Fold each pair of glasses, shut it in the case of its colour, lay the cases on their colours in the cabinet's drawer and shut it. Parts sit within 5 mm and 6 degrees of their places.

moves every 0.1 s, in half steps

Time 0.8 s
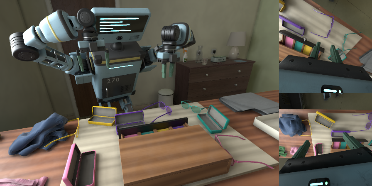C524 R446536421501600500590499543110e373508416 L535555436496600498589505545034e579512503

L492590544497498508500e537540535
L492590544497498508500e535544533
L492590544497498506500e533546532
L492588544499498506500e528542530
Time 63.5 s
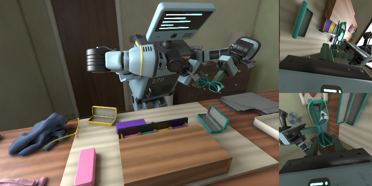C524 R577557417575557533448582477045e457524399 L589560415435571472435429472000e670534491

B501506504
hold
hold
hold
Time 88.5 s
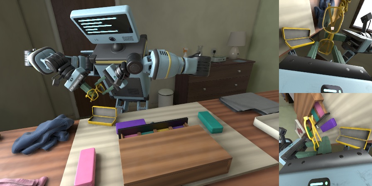C524 R445563405568572487430570515000e347527460 L449558412419556517445417510045e569538418

R515486506
R510492503
hold
R494498503
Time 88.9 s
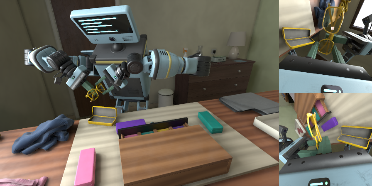C524 R446562405568572488430569515000e348525460 L449558412419556516445417510045e569538418

R480500505
R469500506
R463494507
R469490506
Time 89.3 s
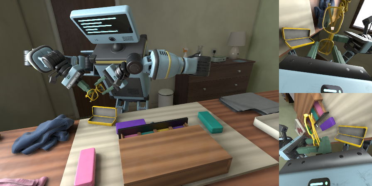C524 R439561407569572487430570515000e344527464 L449558412419556517445417510045e569538418

R484494502
hold
hold
hold
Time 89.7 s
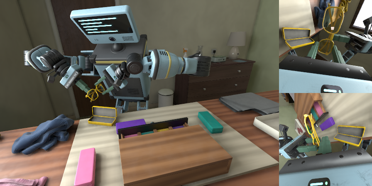C524 R438560407569572488430570515000e343527465 L449558412419556517445417510045e569538418

R486500504501500506500 L498504500494504497500
R469502508500498512500 L496512501485510492500
R443502514499496522500 L492520503473522484500
R422504519500494530500e486476530 L488530504464532477500
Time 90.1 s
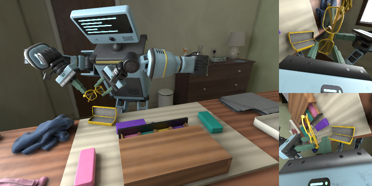C524 R430561409560579489422561513000e342525467 L448562412426565517441425528045e566536416

R406502523501492536500e487470534 L486534504458540474500
R400502524504490540500 L488536504458544472500
R398502524504490540500 L488536504461548469500
R396502525504490540500 L488536504464550471500
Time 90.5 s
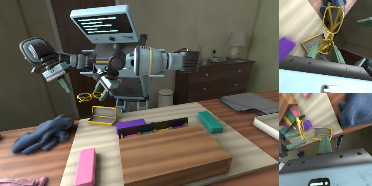C524 R408561415536593494407536508000e339520474 L445569413448584517444452567045e553531412

R396500525504490542500 L488536504468552470500e430474490
R398498524504490540500e489500522 L490534503472554470500
R404498524505490538500e488506518 L490532503476558471500
R416500522507492533500 L490532503482558470500
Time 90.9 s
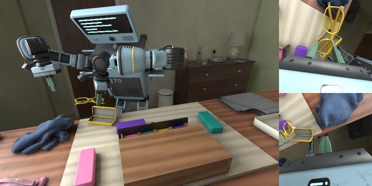C524 R387561420509600498400509502000e336520480 L443577414474595515470478593045e537527410

R441498514503494524500 L490532501486558470500
R467500509502496514500 L490532503488560469500
R486500504 L490530503492558471500
R496500501 L492526503496552472500
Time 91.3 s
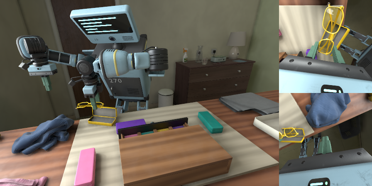C524 R381561422500600500400500500000e335520482 L441584414503599513509487599045e519527411

L494518501499540480500
L496510501500526488500
L500506500
hold
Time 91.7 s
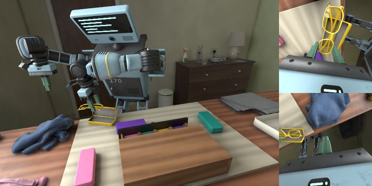C524 R381561422500600500400500500000e335520482 L440586415513599512523486596045e511529412

L500500500500500500500
hold
L500502502
L506510503
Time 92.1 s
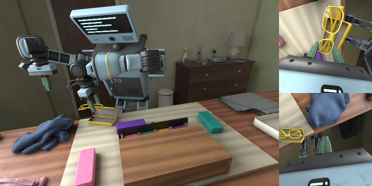C524 R381561422500600500400500500000e335520482 L440586415513599512523486596045e511529412

L515522508
L526538513
L533550518
L535554517500498500500e529520490
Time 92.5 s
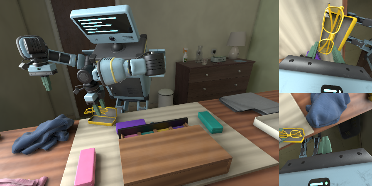C524 R381561422500600500400500500000e335520482 L446595418513599511523486596045e516532410

L531550518e525516492
L522540513e518512496
L513534508
L505526503
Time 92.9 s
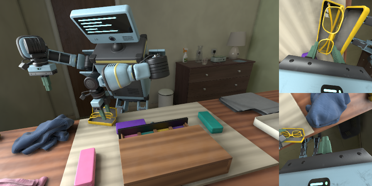C524 R381561422500600500400500500000e335520482 L450603420513599512522486596045e520535409

L500524502
L500518502
L500514502
L500508500
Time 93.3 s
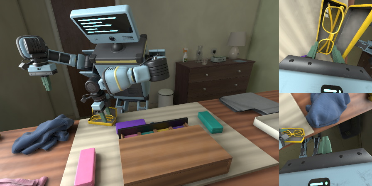C524 R381561422500600500400500500000e335520482 L450607420513599512522486596045e519537409

hold
hold
hold
L500500500500500500510
L500500500500500500508
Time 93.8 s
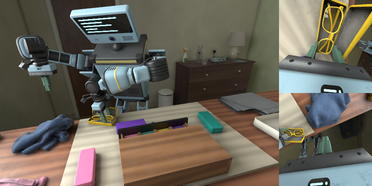C524 R381561422500600500400500500000e335520482 L450607420513599511522486596054e519538409

hold
hold
L500492500
L498480498
L494466499498500502460
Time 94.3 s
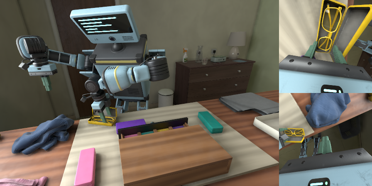C524 R381561422500600500400500500000e335520482 L450606420513599512523486596053e519537409

L492454501493500507460
L491450509488500512461
L489452520486502516500
L491462534488502516500
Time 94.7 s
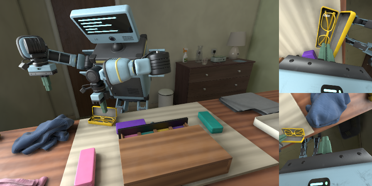C524 R381561422500600500400500500000e335520482 L448595422505600504524495597000e522530410

L495478549491500509500
L497492553497500505500
L498498541
L499498524
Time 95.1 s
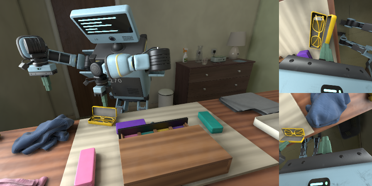C524 R381561422500600500400500500000e335520482 L447592432500600500524500597000e521527410

hold
L500500502
hold
hold
L500506500
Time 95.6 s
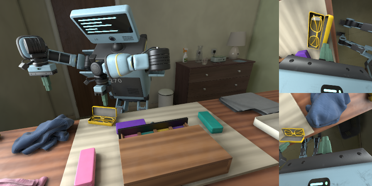C524 R381561422500600500400500500000e335520482 L447592433500600500524500597000e521527410

L500512500e498500500
L500516500
L500516498
L499512494
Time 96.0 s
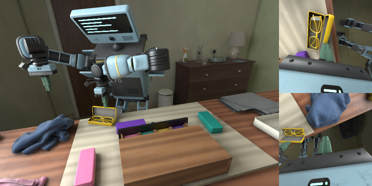C524 R381561422500600500400500500000e335520482 L447595433500600500524500597000e521528410

L498508486
L494506475
L493504467
L491506465
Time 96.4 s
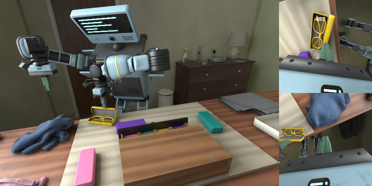C524 R381561422500600500400500500000e335520482 L446594429500600500524500597000e521528410

R500500498 L491508465
L493512467
L494514469
L494518473
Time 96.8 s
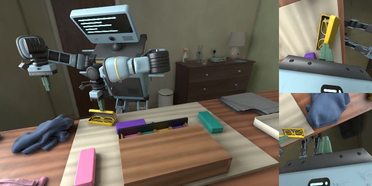C524 R381561422500600500400500500000e335520482 L444595422500600500524500597000e521530410

L495516477
L498498488
L500476500
L501466506
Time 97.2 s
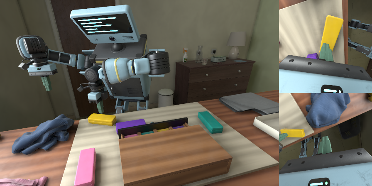C524 R381561421500600500400500500000e335520482 L444595419500600500524500597000e521531410

L501468508
L501480506
hold
L500500500
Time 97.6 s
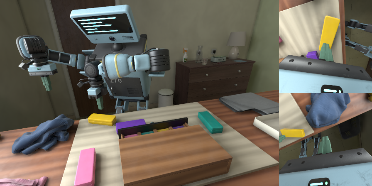C524 R381561422500600500400500500000e335520482 L444590420500600500524500597000e521528410

hold
L502500498500500500540
L513500494500496500540
L531500488500490500540e530490500
L559500478500482500540
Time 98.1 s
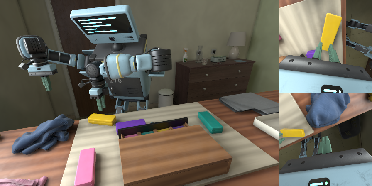C524 R381561421500600500400500500000e335520482 L447590419500600500521500598029e524528410

L582500468500474500540
R500498500500500502500 L596500462500470500532
R500500500 L600500462500470500500
L600500462500470498500
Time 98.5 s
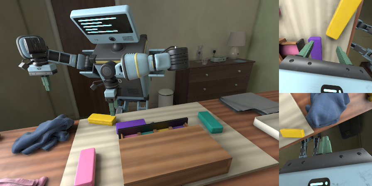C524 R381561421500600500400500500000e335520481 L467590411499600500500500600076e544528411

L596500462500470498500e590500522
L580504469500476500500e572500522
L559512478500482500500
L533530487
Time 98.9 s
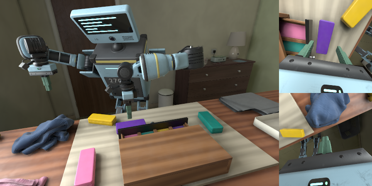C524 R381561422500600500400500500000e335520481 L483591405499600500483500599076e561529416

L512542496502496498500
L500532500
L498512500500500500500
hold
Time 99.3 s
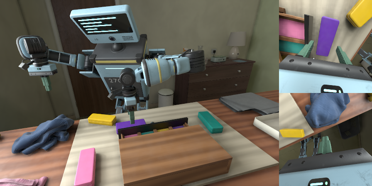C524 R381561421500600500400500500000e335520481 L485598404500600500480500598076e561532415

hold
L496506499500500500497
L494514499500498500500
L496530501
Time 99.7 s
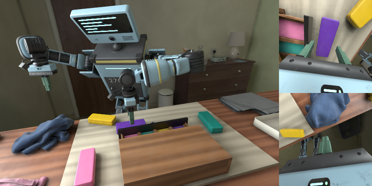C524 R381561422500600500400500500000e335520481 L485599404500600500480500598073e561533415

L498542500
L500542500
L500532500
L500524500
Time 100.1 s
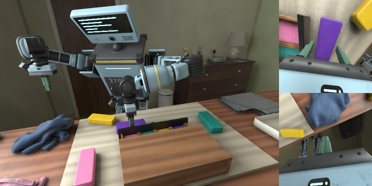C524 R381561421500600500400500500000e335520481 L485606404500600500480500598073e560537414

L500518500
L500510500
L500504500
hold
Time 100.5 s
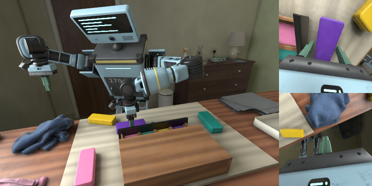C524 R381561422500600500400500500000e335520481 L484610404500600500480500598073e560538413

hold
L500500500500500500481
hold
hold
hold
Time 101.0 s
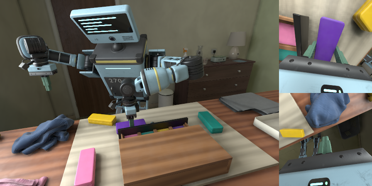C524 R381561422500600500400500500000e335520481 L484610404500600500480500598058e560538413

L500498500
L500488500500500500495
L500474500e502480502
L500450500e501466506
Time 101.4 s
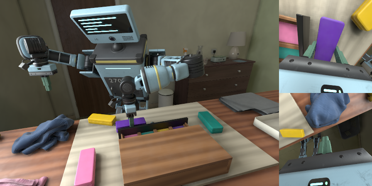C524 R381561421500600500400500500000e335520481 L484607404500600500479500598058e560537414

L500428500
L500420500
L500424500
L500442500
